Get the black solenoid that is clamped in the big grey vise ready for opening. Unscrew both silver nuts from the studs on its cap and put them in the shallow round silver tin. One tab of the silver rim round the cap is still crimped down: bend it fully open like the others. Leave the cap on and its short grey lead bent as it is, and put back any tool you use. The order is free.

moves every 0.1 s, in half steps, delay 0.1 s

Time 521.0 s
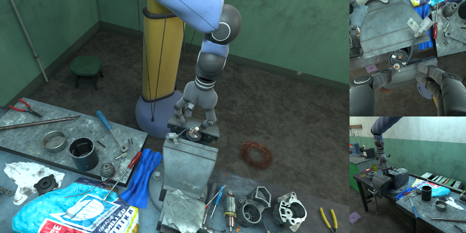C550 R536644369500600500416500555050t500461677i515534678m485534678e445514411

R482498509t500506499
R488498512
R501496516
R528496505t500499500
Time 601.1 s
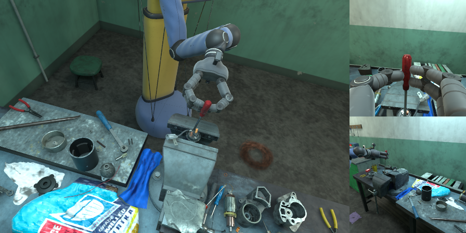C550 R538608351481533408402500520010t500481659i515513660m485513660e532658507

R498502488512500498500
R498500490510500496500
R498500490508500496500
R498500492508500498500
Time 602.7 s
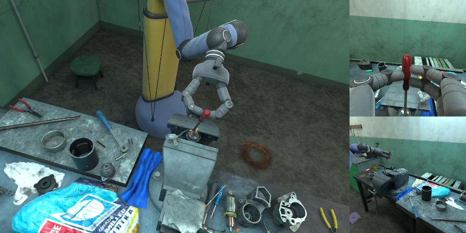C550 R537610347482543412402500520010t500481659i515513660m485513660e540652497

R504496514494500502500
hold
hold
hold
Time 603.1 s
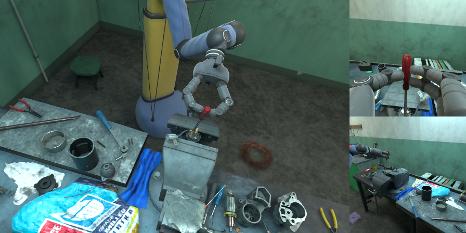C550 R537610348482540410402500520010t500481659i515513659m485513660e538654501

R502500506498500500500
R502498510496500500500
R504498510496498502500
R504500508496498502500
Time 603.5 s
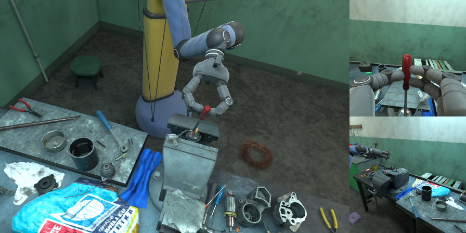C550 R537609349482539410402500520010t500481659i515513659m485513660e537654502

R502500506
hold
hold
R500502502502500500500
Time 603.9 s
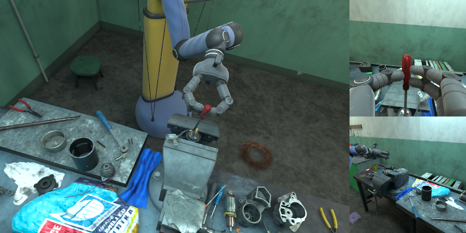C550 R538609349482538409402500519010t500481659i515513659m485513660e536655503

R500504498506500500500i500484490m500486493
R500506494506500498500
R500506494506500498500e503492480
R500506496506500498500
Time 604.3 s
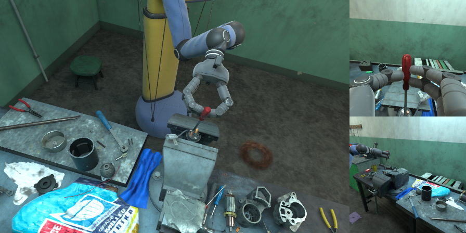C550 R537610348483541411402500519010t500481659i515513659m485513660e538654501

R498508494506500500500
R498510494506500500500
R498510494506500498500
hold
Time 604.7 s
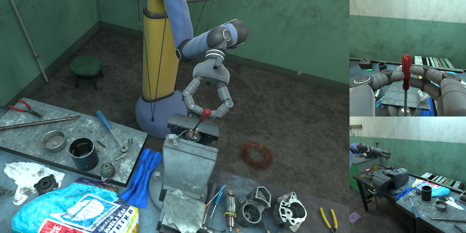C550 R537610347483545412402500519010t500481659i515513659m485513660e540651497

hold
R498510498i500487494m500486492
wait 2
R498510496504500500500
R498512494
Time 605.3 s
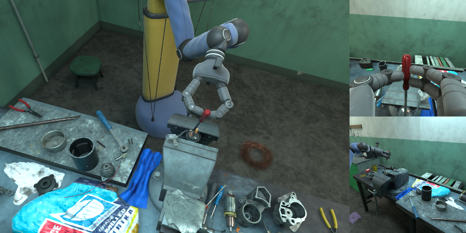C550 R537610347483546413402500519010t500481659i515513659m485513660e541651496

R498514492504500500500
R496514492506500500500
R496516492506500498500
R496516490506500498500
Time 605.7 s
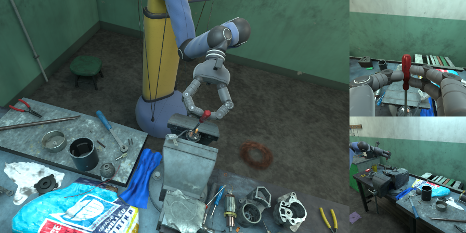C550 R537611346483548414402500519010t500480659i515513658m485513660e543649494

hold
hold
hold
R496512500496500502500
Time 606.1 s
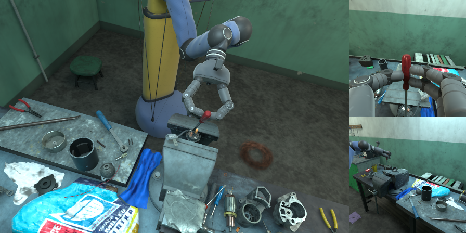C550 R537611346484550415402500519010t500480659i515513658m485513660e544648493

R498508506492500502500
R498504510490500502500
R500500514490500504500
R503496518488500504500
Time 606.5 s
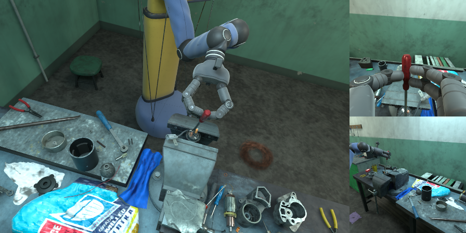C550 R537611347483545412402500519010t500480659i515513659m485513660e541651496

R505492522486500502500
R501490526486500502500
R499490524486500500500
R493490520488500496500
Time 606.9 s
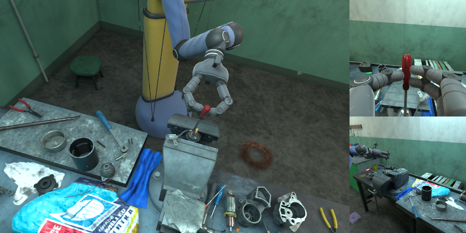C550 R537609350482537409402501519010t500481659i515513659m485513660e536656503

R487492516490500492500i500486492
R486496512492500490500e464516515
R486496508494500490500
R490498506496500492500
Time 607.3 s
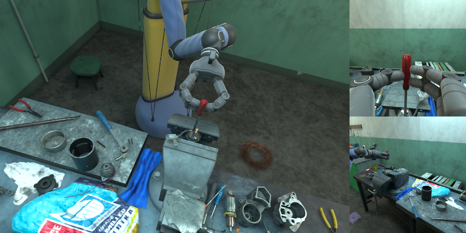C550 R535608353484532407402507519010t500481659i515513659m485513660e530659509

R496498504
R498496504498500498500
hold
hold
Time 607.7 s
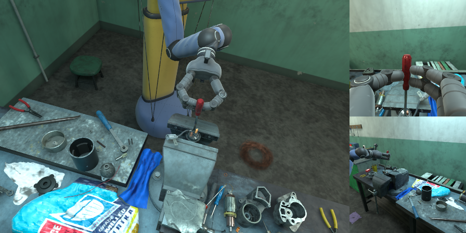C550 R533609353485532406403512519010t500481659i515513659m485513660e528660510

hold
R502498502500500500500
R500500498502498498500
R500500494504498498500
R500500492506500498500
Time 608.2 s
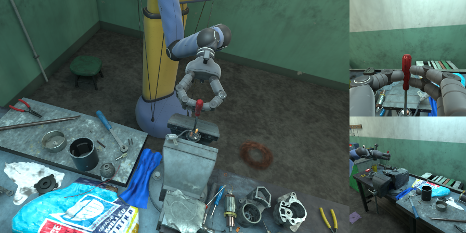C550 R533609352486533407403513519010t500481659i515513660m485513660e528660509

R500500492506500498500
R500500494506498500500
R498498494506498500500
R498500494506500498500
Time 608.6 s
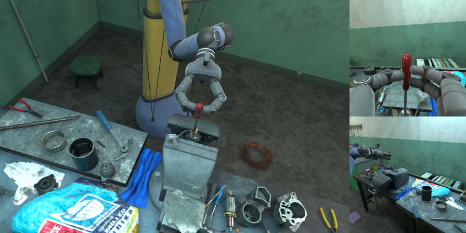C550 R533610350487538408402512519010t500481659i515513659m485513660e530658505

R498500494506500498500
R500500494508500498500
R500502492508500498500
R500502492506498500500
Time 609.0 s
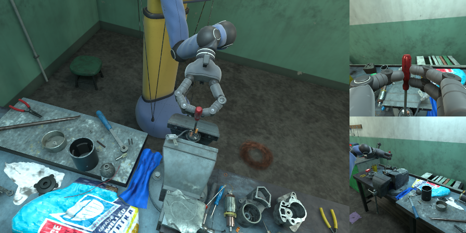C550 R533611348488543411403513519010t500481659i515513659m485513660e534655501

R500496504500500500500
R500496506500500500500
hold
hold
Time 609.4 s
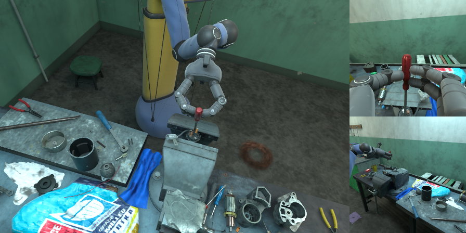C550 R533611348488544411403512519010t500481659i515513659m485513660e535654499

hold
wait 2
R500500502504498500500
R498502500
R498504498504498500500
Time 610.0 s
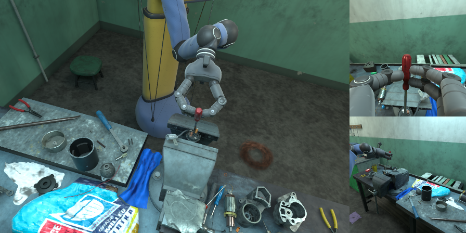C550 R533611347488545412403512519010t500480659i515513659m485513660e536654498

R500506498506498500500
R500506496506500500500
R500508496506500500500
R500510496506498500500
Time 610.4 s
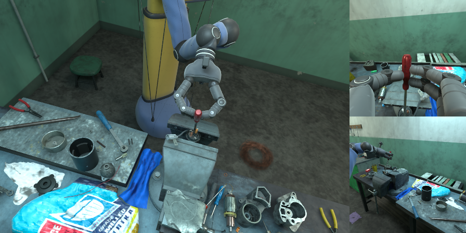C550 R532611346489548413403512519010t500480659i515513659m485513660e537652496

R500510496506498498500
R500512496506498498500
R500514494506500500500
R500514494506500500500
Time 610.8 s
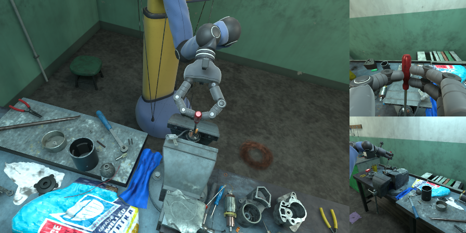C550 R532612345490551414403513519010t500480659i515513659m485513660e539650493

R500514494506498500500
hold
R500514498
hold
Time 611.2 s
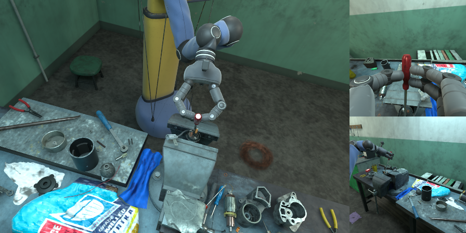C550 R532612344491553416403513519010t500480659i515513659m485513660e540648490

hold
R500506510496500502500
R501500516490502504500
R501496520488502504500
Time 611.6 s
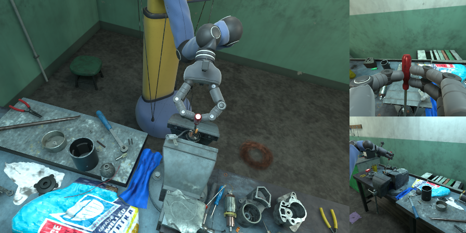C550 R532612345490552415403512519010t500480659i515513659m485513660e540649491

R503492524486500504500
R503492524488500504500
R503492522490500504500
R505496516492500502500
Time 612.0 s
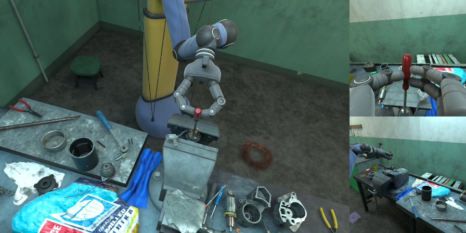C550 R532611348488544411403512519010t500480659i515513659m485513660e536654499

hold
hold
R500500502
R500500502
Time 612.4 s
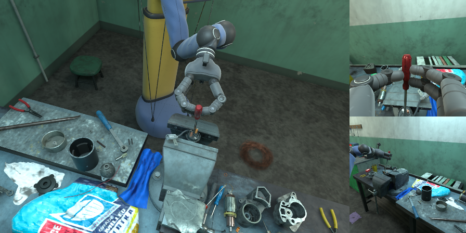C550 R533610349488541410403513519010t500481659i515513659m485513660e534656503

hold
hold
R500502500504500500500
R500504496506498500500
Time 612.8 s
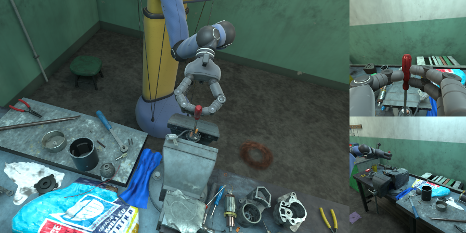C550 R533610349488542410403513519010t500480659i515513659m485513660e534656502

R502506494508498500500
R500508494508500500500
R500508494508498498500
R500510494508498498500
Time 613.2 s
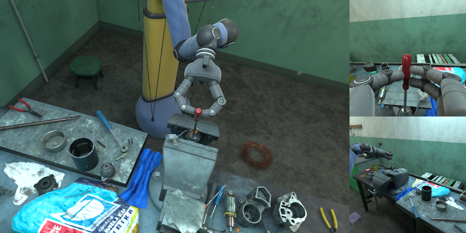C550 R532611347489546412403512519010t500480659i515513659m485513660e537653498

R500512492508500500500
R500514490508500500500
R498514490508498500500
R498516490508498498500
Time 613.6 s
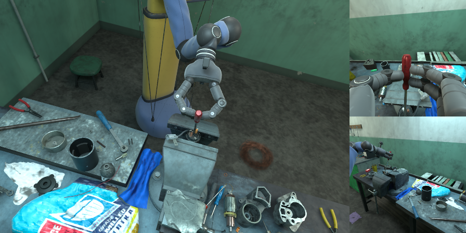C550 R533612346490550414403512519010t500480659i515513658m485513660e539650494

R498518488508498498500
R498518490
hold
R500512500504500502500
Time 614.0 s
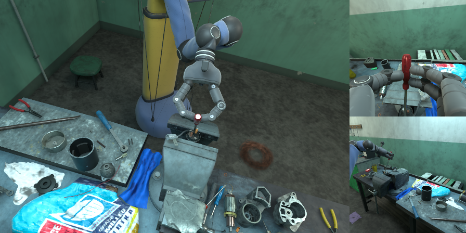C550 R532613344491554416403513519010t500480659i515513659m485513660e541648490

hold
hold
hold
hold
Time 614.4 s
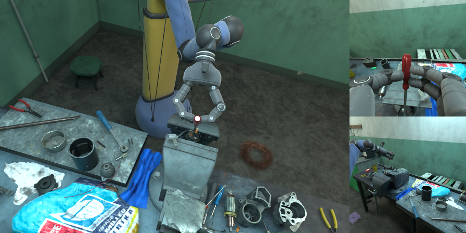C550 R532613343490554417403512519010t500480659i515513659m485513660e542647489

R502504510496500502500e479516515
R501496516490500502500
R501490524486502504500
R505486530484502505500
